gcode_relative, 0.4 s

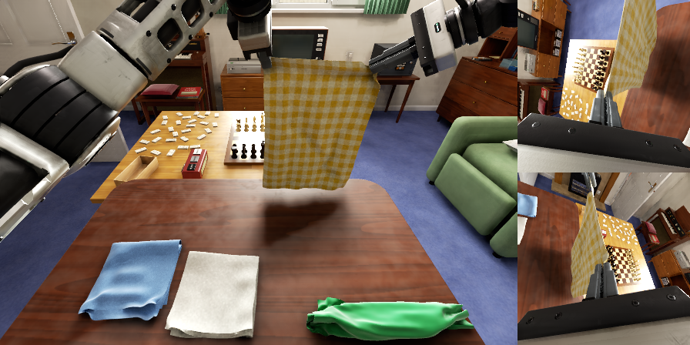R 652 -245 1171, 44 71 -55, 78 1 63, 2. L 649 -15 1181, 61 -21 -76, -78 0 -63, 2. Base. Head 0 37. Camera 127 0 1290, 80 0 -61, 0 -100 0

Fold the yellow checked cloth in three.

T1 G91 G1 X-31.6 Y-0.1 Z-29.9 A0.1 B1.9 C-0.1 S3.3
T2 G91 G1 X-32.1 Y-1.7 Z-30.3 A-0.1 B1.7 C0.1 S3.9
